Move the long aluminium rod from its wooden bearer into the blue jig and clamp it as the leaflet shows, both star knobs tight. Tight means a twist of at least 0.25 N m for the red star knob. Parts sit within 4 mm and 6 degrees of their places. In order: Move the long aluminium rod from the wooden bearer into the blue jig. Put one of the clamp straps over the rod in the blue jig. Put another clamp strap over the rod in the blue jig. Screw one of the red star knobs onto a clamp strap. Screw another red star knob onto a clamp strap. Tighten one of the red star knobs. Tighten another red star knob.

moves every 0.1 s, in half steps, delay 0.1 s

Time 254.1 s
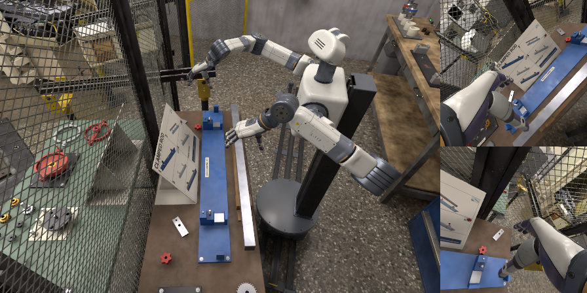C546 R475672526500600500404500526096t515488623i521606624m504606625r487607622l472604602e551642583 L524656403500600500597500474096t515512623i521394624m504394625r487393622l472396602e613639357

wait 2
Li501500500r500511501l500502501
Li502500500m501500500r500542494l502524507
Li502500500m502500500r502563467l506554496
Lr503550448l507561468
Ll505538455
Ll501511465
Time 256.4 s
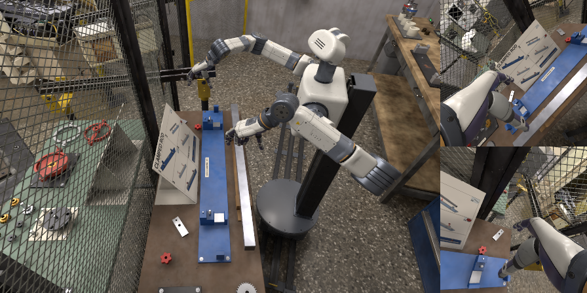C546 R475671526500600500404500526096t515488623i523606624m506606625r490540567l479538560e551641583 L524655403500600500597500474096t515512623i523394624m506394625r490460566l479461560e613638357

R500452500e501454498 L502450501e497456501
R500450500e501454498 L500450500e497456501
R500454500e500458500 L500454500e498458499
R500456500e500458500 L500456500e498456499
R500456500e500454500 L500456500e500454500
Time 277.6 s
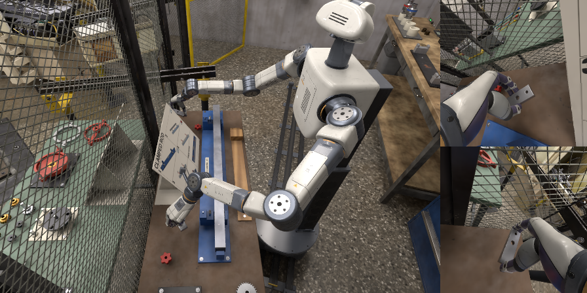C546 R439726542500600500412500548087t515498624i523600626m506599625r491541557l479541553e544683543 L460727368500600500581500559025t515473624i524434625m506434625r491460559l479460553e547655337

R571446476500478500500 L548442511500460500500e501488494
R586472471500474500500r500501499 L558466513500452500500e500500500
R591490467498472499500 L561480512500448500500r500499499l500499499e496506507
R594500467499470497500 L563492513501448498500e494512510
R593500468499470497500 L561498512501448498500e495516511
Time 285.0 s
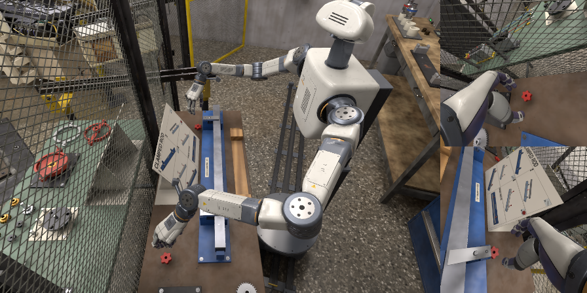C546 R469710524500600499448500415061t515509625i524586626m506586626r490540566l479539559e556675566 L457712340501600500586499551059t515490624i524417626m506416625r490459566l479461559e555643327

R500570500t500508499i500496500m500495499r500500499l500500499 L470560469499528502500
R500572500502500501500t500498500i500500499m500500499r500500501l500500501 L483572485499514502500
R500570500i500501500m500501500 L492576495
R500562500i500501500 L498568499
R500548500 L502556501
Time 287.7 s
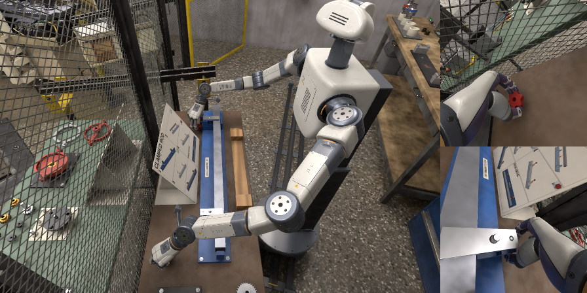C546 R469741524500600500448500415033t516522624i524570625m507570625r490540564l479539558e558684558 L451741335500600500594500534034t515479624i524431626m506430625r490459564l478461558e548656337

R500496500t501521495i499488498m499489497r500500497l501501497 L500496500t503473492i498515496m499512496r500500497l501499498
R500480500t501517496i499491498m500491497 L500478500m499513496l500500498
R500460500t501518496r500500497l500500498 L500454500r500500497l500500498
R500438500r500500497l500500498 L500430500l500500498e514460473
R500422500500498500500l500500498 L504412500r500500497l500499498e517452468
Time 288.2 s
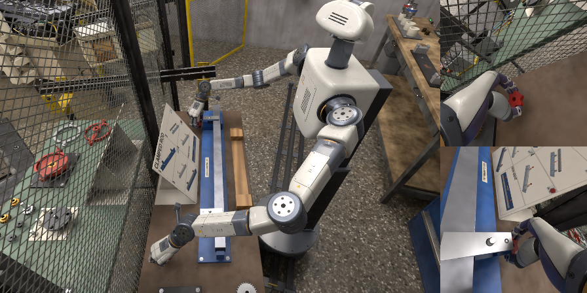C546 R469735524500600500448500415033t515522624i524570625m506570625r491540560l479540554e559683559 L451735335500600500594500534032t515478624i523431626m506430625r490459560l479460555e549654335

R504414500500494500500r499501498l500501498 L511404509e526454466
R509412501500486500500 L521408520r499499498l500499498e533460466
R518426502498470499500 L540426539e538462465
R525444501498456499500t502520495r500501499l500501499 L557450556
R531466500501446498500t502522494i498490497m499490497 L569476567501498498500t502474492r500499499l500499499
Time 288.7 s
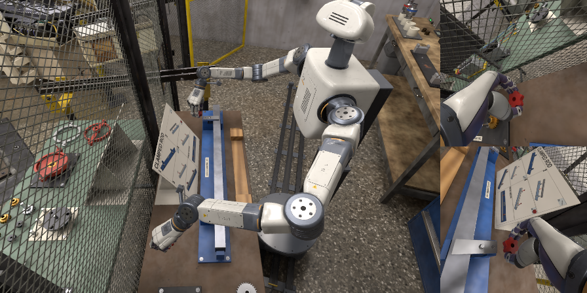C546 R471715524499600500461499408033t515522624i524569625m506570625r490541557l479541552e557677564 L457713340500600500594500534032t515478624i523431626m506430625r490459557l478459552e556643326

R532480501501442498500t502525493i498488497m499489496r500501499 L573492572
R532492501500440500500t502526493m500488496r500501499 L575502573
R535498501498438499500 L574502574500498500500
R535500501499440497500m500488496r500501499 L574502574
R533500500501440498500 L575502573
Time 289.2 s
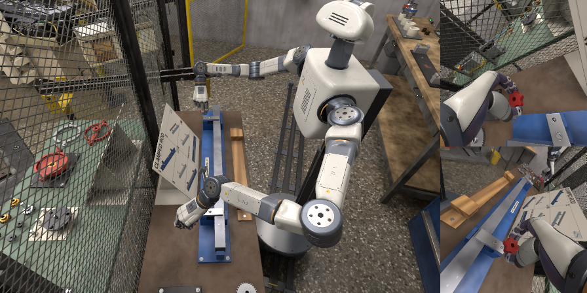C546 R480711524499600500513500401032t515522624i523570625m507570625r490542556l478542551e552673564 L476711358499600499593501536032t515478624i523431626m506430625r490458556l478458551e565641321

R531502500500446500500 L571500568
R528502501500452500500e487486499 L564502561501498498500e503502499
R519510500501468498500t502522494i499489497m499490496e489484503 L544512544
R509518501501482498500t502518496i499491498m499492497e494490501 L524520526501500498500
R504518500501492498500e497496501 L511518512
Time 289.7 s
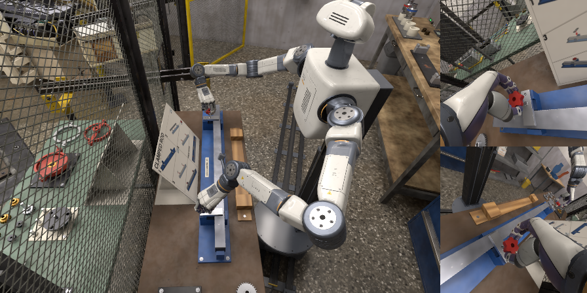C546 R487713524500600500551500414033t515522624i523570625m506570625r490543556l478542551e548670563 L491712373499600500593501537032t515478624i523431626m506431625r490458556l478458551e567643320

R500508500500496500500 L504508505
Rt501518496
L500500500
hold
hold
R501502498 L499502502
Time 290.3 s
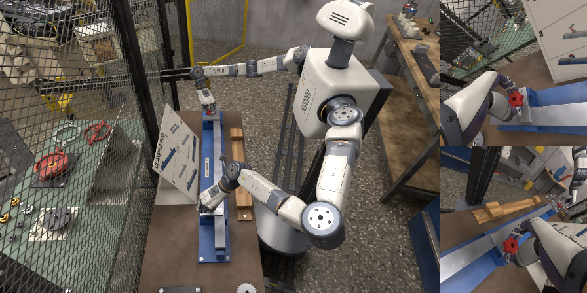C546 R487714524500600500553500415033t515522624i523570625m506570625r490543556l478542551e548669563 L492714374500600500593500537032t515478624i523431626m506431625r490458556l478458551e567644321

R502504497 L498504503
R502504497 L498506503
R500506496 L497506501
R499508497 L497508501
R500510500 L500510500
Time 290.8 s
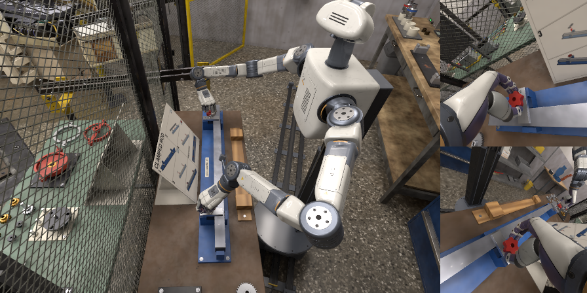C546 R487715524500600500553500415033t515522624i523570625m506570625r490543556l478542551e548670563 L491715375500600500593500537032t515478624i523431626m506431625r490458556l478458551e566644321

R502508501t501519495 L502508501
R502508501t501522494i499489497m500490497
Rt501524493i499488497m500489497
Rt502525493i499487497m500488496
R499500502 L500500500500500500500
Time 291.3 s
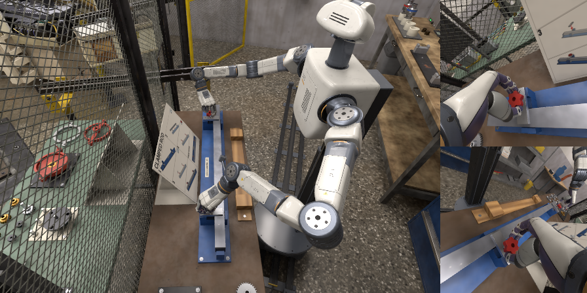C546 R487716523500600500553500415033t515522624i523570625m506570625r490543556l478542551e548670563 L491716374500600500593500537032t515478624i523431626m506430625r490458556l478458551e566645321

hold
hold
hold
hold
hold
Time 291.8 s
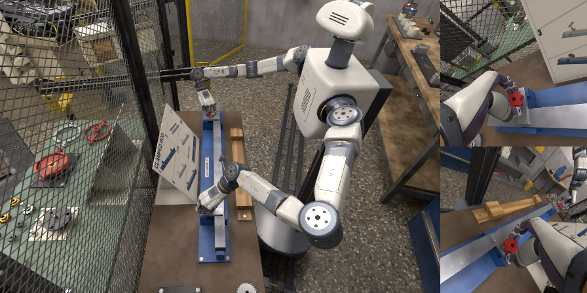C546 R487716524500600500553500415033t515522624i524569625m507570625r490543556l478542551e548670563 L491716374499600500593501537032t515478624i523431626m506430625r490458556l478458551e566645321

Rt502521494i499490497m499490497l500500499
R501502498t501518496i499492498m499492498 L502500501
R501504498
R500506500
R501506498t502522495i499491498m500491497
Rt502524493i499489497m500490496
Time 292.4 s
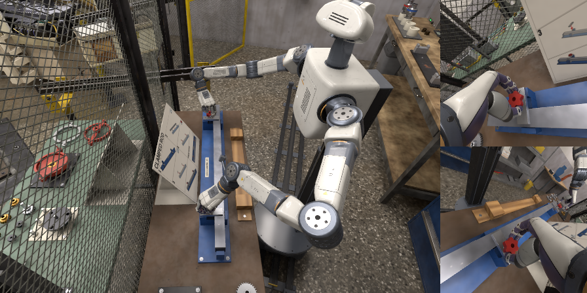C546 R487716524500600500553500415033t515521624i524569625m506570625r490543556l478542550e548670563 L491716374499600500593501537032t515478624i523431626m506430625r490458556l478458551e566645321

Rt502527492i499488497m500489496l500500501
R500506500
hold
Lt501475493m500513495r500499499
R502504501
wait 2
R502502501
R503502499
R501502498
R500498500
R500500500
R500500500t502523494i498490497m499491497l501500500
R502498501t502519496i498492498m499493498
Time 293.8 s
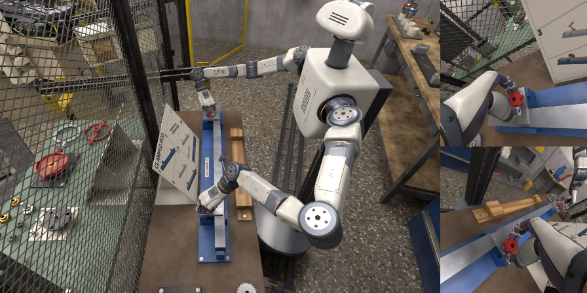C546 R487716524500600500553500415033t515521624i523569625m506570625r490543556l478542551e548670563 L491716374499600500593500537032t515478624i523431626m506430625r490457556l478458551e566645321

Ri499492498
R502502501
R502504501
R502506501
R501508503t502522494i499491498m500491497
Rt502524493i499489497
R503504502t503526492i498488497m500489496
R503502502
hold
R502504501
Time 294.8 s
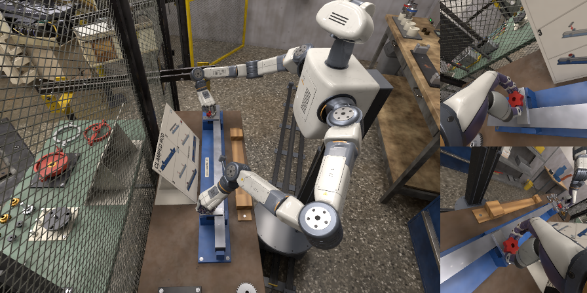C546 R487716524500600500553500415032t515522624i523569625m506570625r490543556l478542551e548670563 L491716374499600500593500537032t515478624i523431626m506430625r490457556l478458551e566645321

R502506501
hold
R502506501
R504504500
R503504499
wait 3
R500506500
R501504498
R502502497
hold
R503504499
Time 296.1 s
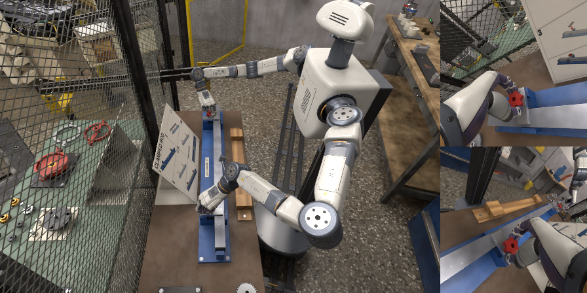C546 R487716524500600500553500415032t515522624i523569625m507569625r490543556l478542551e548670563 L491716375499600500593500537032t514478624i523431626m506430625r490457556l478458551e566645321

R502504501 Lt503475493m500514495
R502506501
hold
R501504498
R499502497
R499502494
R499502497
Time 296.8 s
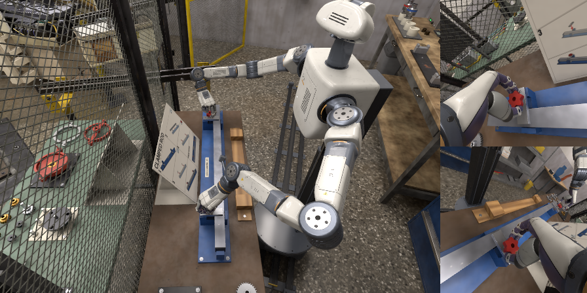C546 R487716524500600500553500415032t515522624i523569625m507569625r490543556l478542551e548670563 L491716374499600500593501537032t515478624i524431626m507430625r490457556l478458551e566645321

R498500499
hold
R500504500
hold
R500506500
R498506499
R497504501
R496502502
R498502499
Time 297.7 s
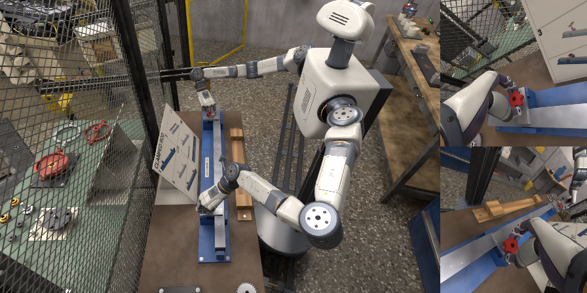C546 R487717524500600500553500415032t516522624i523569625m507569625r490543556l478542551e548670562 L491716374499600500593501537032t515478624i524431626m507430625r490457556l478458551e566645321

R501504498
Rt501525493i499488497
R501506498
hold
R500506500
R499502502
R500502500
R500504500
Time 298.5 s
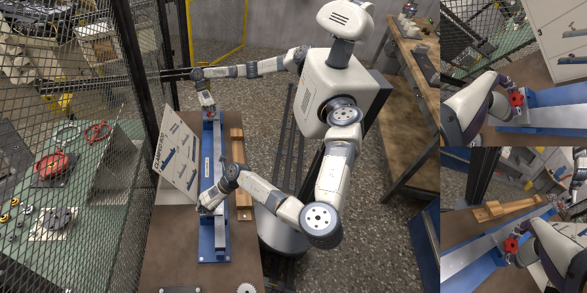C546 R487717524500600500553500415032t516522624i524569625m507569625r490543556l478542551e548670562 L491716374499600500593501537032t515478624i524431626m507430625r490457556l478458551e566645321

R502506501
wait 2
R501506503
R502502504
R503502507
R504502505
R504500505
R502502504
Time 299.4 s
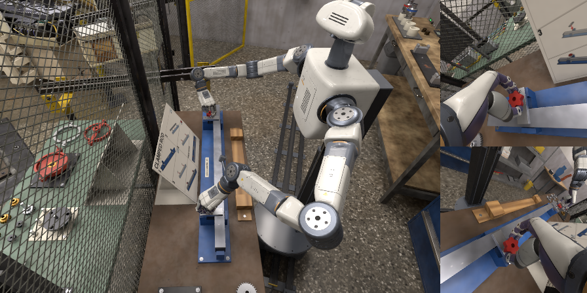C546 R487716524500600500553500415032t515522624i523569625m507570625r490543556l478542551e548670563 L491716374500600500593500537032t515478624i524431626m507430625r490457556l478458551e566645321

R501504503
hold
R502506501
hold
R502506504
R505504503
R508502503
hold
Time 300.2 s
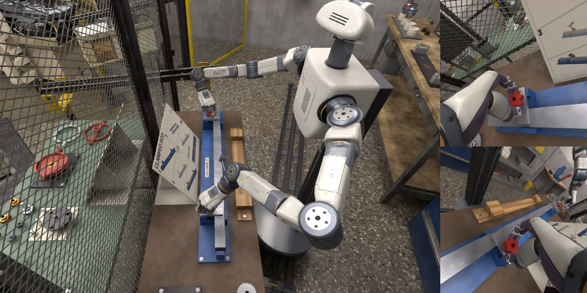C546 R487717524500600500553500415032t514522624i523569625m507570625r490543556l478542551e548670563 L491716374499600500593500537032t515478624i524431626m507430625r490457556l478458551e566645321

R504500500
R503502499
hold
R503504499
R502506501
Rt504526493m499489497 Lt503475493i499515496m498514494
R504506500
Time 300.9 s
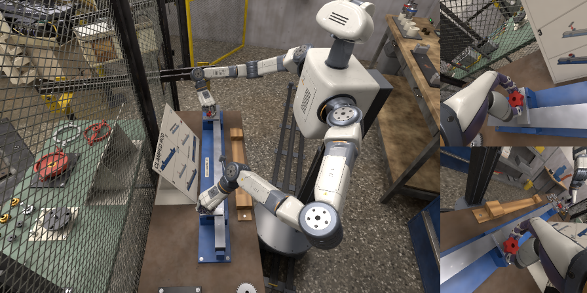C546 R487717524500600500553500415032t514522624i523569625m507570625r490543556l478542551e548670563 L491716374499600500593500537032t515478624i524431626m507430625r490457556l478458551e566645321

R507504497
R505502496
R502504501
hold
R502506501
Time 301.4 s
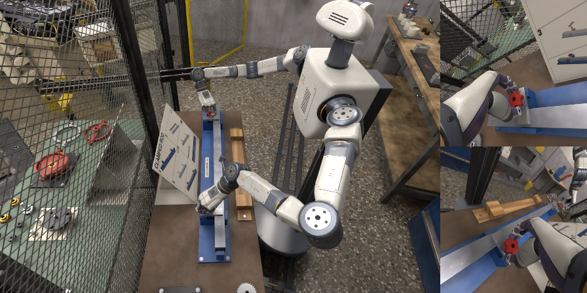C546 R487716524500600500553500415032t514521624i523568625m506569625r490543556l478542551e548671563 L491716374500600500593500537032t515478624i524431626m505430625r490457556l478458551e566645321

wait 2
R501504498
R502502497
R503502495t505527493
R501502494
R500500496
R501500498
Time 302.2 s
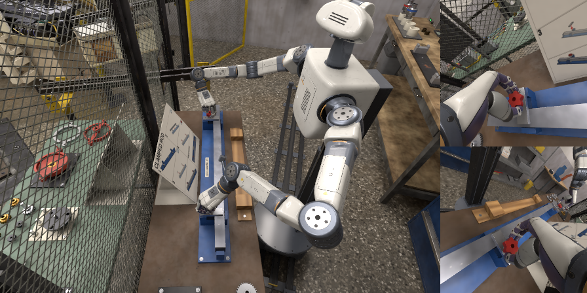C546 R487716524500600500553500415033t516521624i523568625m506568625r490543556l478542551e548671563 L491716374500600500593500537032t515478624i524431626m505430625r490457556l478458551e566645321

R500502500
R501504498
R501506498
hold
R499504497t502527493
R499502497
hold
R500504500
hold
R500506500
Rt501527492
R498504499
R495502497
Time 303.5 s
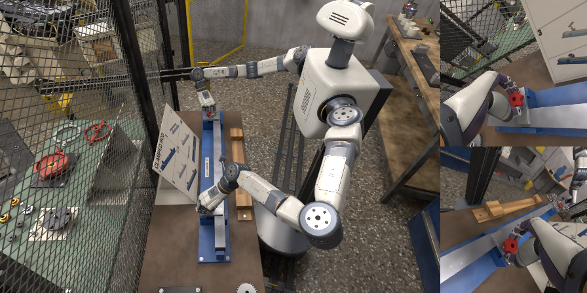C546 R487716524500600500553500415032t516521624i523569625m506569625r490543556l478542551e548671562 L491716374499600500593500537032t515478624i524431626m505430625r490457556l478458551e566645321

hold
R495500497
R498498499
R500500500
R498502499t500526493
R498504499
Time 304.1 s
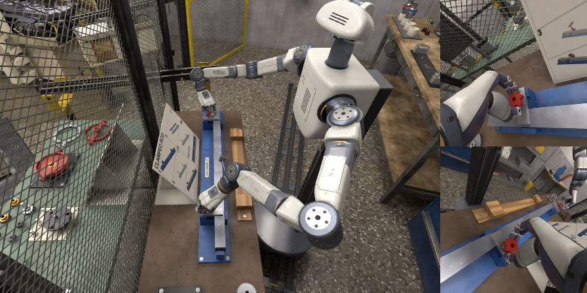C546 R487716524500600500553500415032t516522624i524569625m506569625r490543556l478542551e548670562 L491716374500600500593500537032t515478624i524431626m505430625r490457556l478458551e566645321

R500506500
R497506501
R496502500
R494500501
R499502502
hold
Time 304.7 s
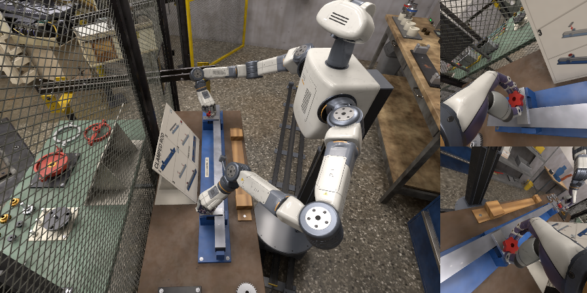C546 R487716524500600500553500415032t516522624i524570625m506570625r490543556l478542551e548670562 L491716374499600500593501537032t515478624i524431626m505430625r490457556l478458551e566645321

R499504502t499525493i499487497
R499506502
hold
hold
R496502502
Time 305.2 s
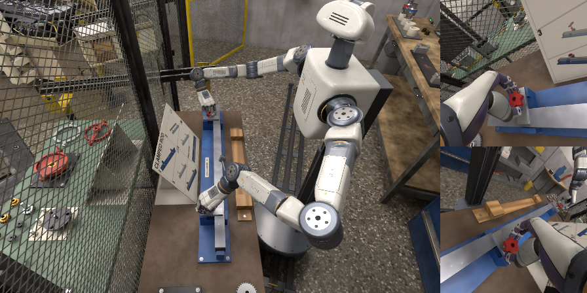C546 R487716524500600500553500415032t515522624i524570625m506570625r490543556l478542551e548670562 L491716374499600500593501537032t515478624i524431626m505430625r490457556l478458551e566645321

R495502504
R497502505
R498500503
R499502502
hold
R499504502
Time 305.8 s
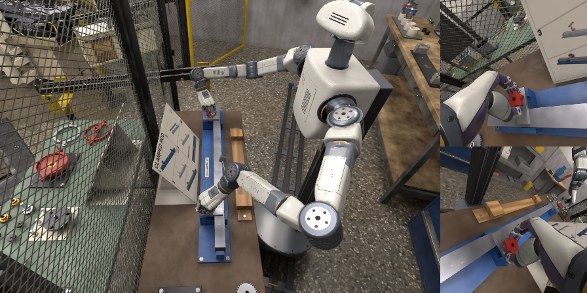C546 R487716524500600500553500415032t515523624i524570625m506570625r490543556l478542551e548670562 L491716374499600500593500537032t515478624i524431626m505430625r490457556l478458551e566645321

Li497516495m501514494
hold
R500502504
R500502507
hold
R501500506
R502500504
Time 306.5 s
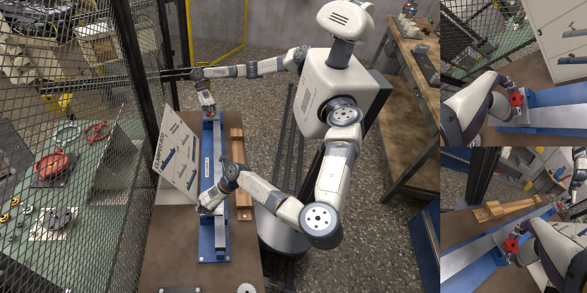C546 R487716524500600500553500415032t514523624i524570625m506571625r490543556l478542551e548670562 L491716374500600500593500537032t515478624i523431625m507431625r490457556l478458551e566645321

R501502503t502524493m500487495
R501504503
R501506503
hold
R501506506 L501500503
R503504507
R506502506
R502504504
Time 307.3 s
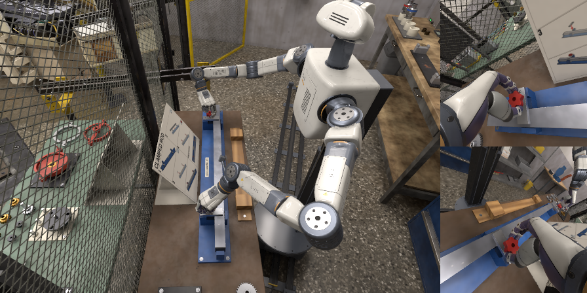C546 R487716524500600500553500415032t513523624i524570625m506571625r490543556l478542551e548671563 L491717374500600500593500537032t515478624i523431625m507431624r490457556l478458551e566645321

Rt504524493 Li499515496m499513495
R501506503
hold
R501508503
R502508504t505524493i498487496m499487496
R505504503
hold
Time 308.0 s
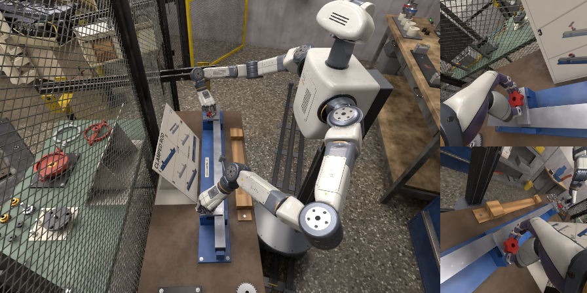C546 R487717524500600500553500415032t513522624i524569625m506570625r490543556l478542551e548671563 L491716374500600500593500537032t515478624i524431626m507431624r490457556l478458551e566645321

R501506503
Rt506526493m499488496
hold
hold
R503506502
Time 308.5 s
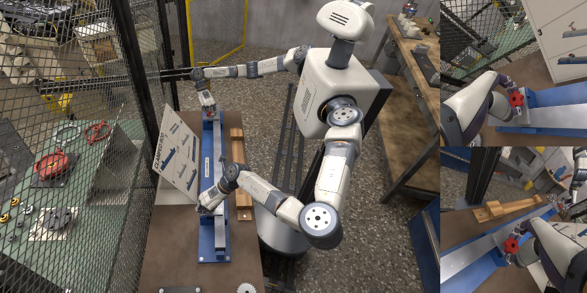C546 R487717524500600500553500415032t514522624i523569625m505570625r490543556l478542551e548671563 L491716374500600500593500537032t515478624i524431626m507431624r490457556l478458551e566645321

hold
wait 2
R503506502500504500500 L501502503500504500500
R503508502500528500500 L501502503500528500500
R503508502498554499500 L502502504500554500500
R503506502499574497500 L502502504500574500500
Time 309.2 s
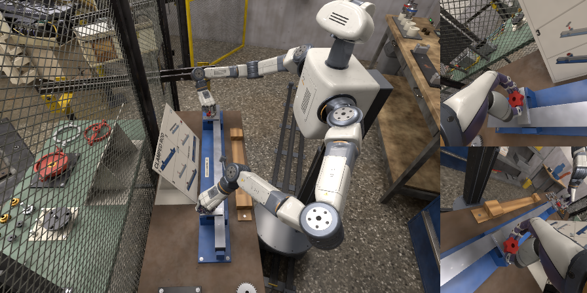C546 R487717524499600500547500412032t515522624i523569625m505570625r490543556l478542551e550671564 L491717374500600500595500530032t515478624i524431625m507431624r490457556l478458551e567644320

R503506502499584497500 L504504505501584498500e527464484
R504506500500584500500 L504502505500584500500
R504506500500574500500 L504502505500572500500
R504506500498564499500 L502502504500564500500
R503506502498560499500 L502502504502560501500
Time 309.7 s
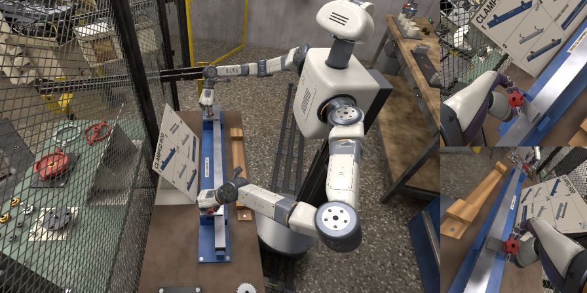C546 R487717524500600500481500402032t514522624i523569625m505570625r490543556l478542551e565673572 L492717375500600499593500464032t515478624i524431625m507431624r490457556l478458551e573637317

R504506500500560500500 L503502502502560501500
R504506500500560500500e543508510 L503502502500560500500
R504506500498560499500e542530493 L503502502500560500500
R504506500498560499500e542550474 L502502504500560500500e482524510
R504506500500568500500e539560463 L503502502501568498500
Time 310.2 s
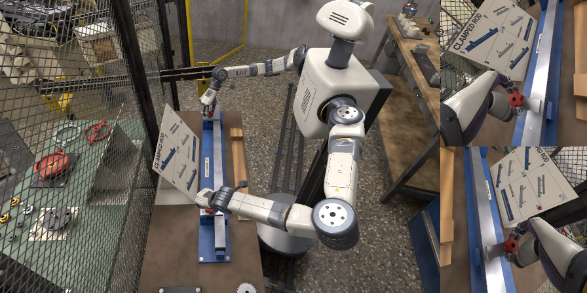C546 R487717524500600500434500424032t514522624i523569625m505570625r490543556l478542551e576675575 L492717375500600500563500422032t515478624i524431625m507431624r490457556l478458551e570636318

R504508500501584498500 L505502503501584498500
R503506499499592497500 L505502503500592500500
R503506499498582499500e514552447 L505502503500582500500
R504504500500560500500 L503500502501560498500
R504500500500532500500 L503494502501532498500t504473493m499511496
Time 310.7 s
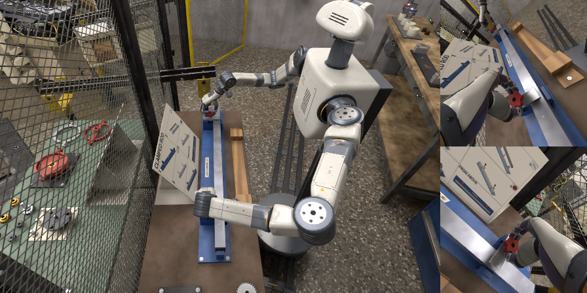C546 R487717524500600499401500483032t515523624i523570625m505570625r490543556l478542551e582689565 L492717375499600500499500400032t515479624i524432625m507432624r490457556l478458551e560642323

R503496499 L503492502
L503492502
hold
hold
R504500500t502515497i499491498m500493498 L502496501t502483497i499508498m500507498
R506502501500500500500t500503500i500499500m500499500 L501498498t500497500i500501500m500501500
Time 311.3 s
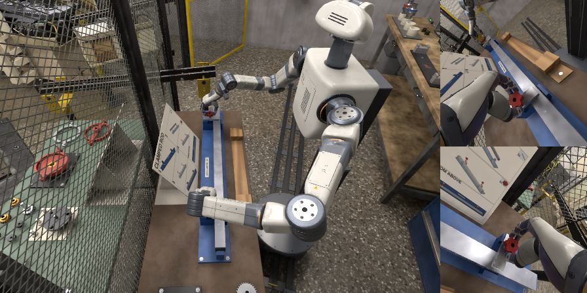C546 R487717524500600500400500497032t515523624i523570625m505570625r490543556l478542551e582692562 L492716375500600500485500401033t516479624i524432625m506432624r490457556l478458551e557643325

R503504502t500498500i500502500m500502500 L500498500498500499500t500502500i500498500m500498500
R502504501501500498500t500496500i500503500m500503500 Lt500504500i500496500m500496500
R497502501t500491500i500507500m500507500r500499501l500499501 L500500504t500507500i500491500m500492500r500501501l500501501
R493500500i500508500m500508500r500499502 L500500507t500507499i500490499m500492500r500501502l500500503
R488500500t500495500i500505500m501505500r500498506l501498505 L501500510t500503500i500494500m500494500r500502506l500501504
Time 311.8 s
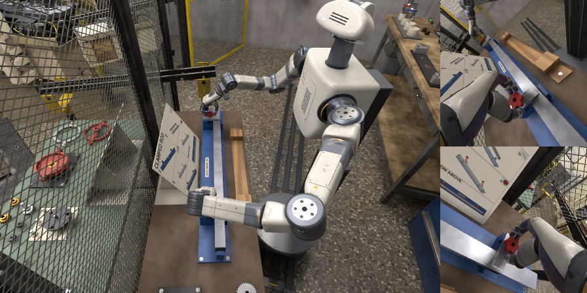C546 R487717524500600500400500497042t515518625i523575625m505575625r490543556l478541551e582691561 L492716375500600500485500401042t515484625i524427626m506427625r490457556l478458551e557643326

R488500500t500499500i500501500m501501500r500499504l501499504 L503500511t500499500r500501504l501503504
R488500500 L503500511r500503504l501502505
R489500498r500498503l500500502 L500500512r500502503
R488500485500496500500r500498503 L488500516500496500500t500495500r500501503
R485500474500492500500t500503500r500499503l500500502 L476502523502492501500l500500502
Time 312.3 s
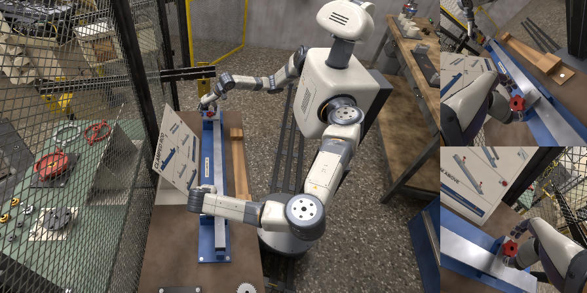C546 R484717524501600500400501497053t515511625i523579625m506580625r490540561l479540556e579692560 L493716377500600499485500401055t515491625i524421626m506421625r490461563l479461558e556643326

R476502474499490502500t501506500r500500502l500500502 L474502531502490501500t499491499
R468502480499490502500t502508499 L482502536501490498500t498487499r500499501
R464502494500490500500t501510499r500501501 L498500541501492498500t499483499r500499501
R465502511500490500500t499512499r500501501l501500501 L512500541500492500500t503481499r500499501
R474500526499490502500t496511499 L526500530500490500500t508482500
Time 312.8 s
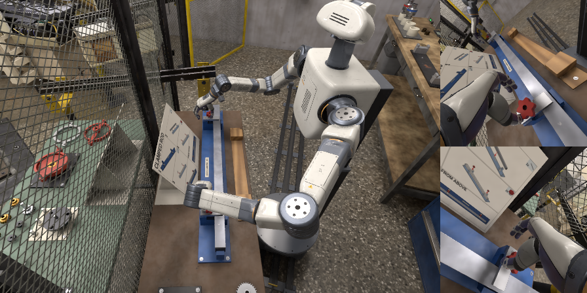C546 R478717518501600500401501489055t519510624i523579625m506580625r490539565l478540558e573692558 L488716383500600500493500400058t508493623i524421626m506421625r490460565l478461560e553644328

R486498538501490503500t492508499 L537500516500488500500t511488500r500500501
R501500540502490501500t489501500 L537502497500488500500t511496501
R514504537501490498500t488493501 L532502482500488500500t508503501
R526506526500488500500t490487502 L520504472501490498500t505507502
R535506512500488500500t494484502 L508502468501490498500t500510501
